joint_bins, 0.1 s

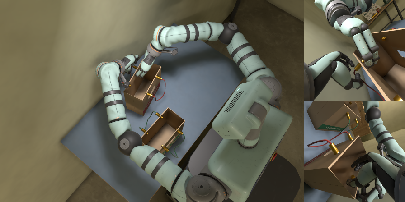R joints 85 53 -53 92 121 -75 -30, 580 -71 174, 34 6 -94, -14 99 2, 32, tips 7 16 104, 18 61 106, 3 61 105. L joints 91 22 -45 49 127 -79 -28, 630 -71 161, -1 -27 -96, -8 96 -27, 14, tips 14 -21 91, 14 -58 91, 5 -36 60. Torso joints 174. Base. Camera 172 406 1310, 23 -31 -92, -80 -60 0

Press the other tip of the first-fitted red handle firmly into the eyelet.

129 129 128 128 129 127 129 101 128 128 128 128 128 128 128 128 128 129 128 128 127 129 127 129 47 128 129 128 128 127 128 128 128 128 128 128 128 128
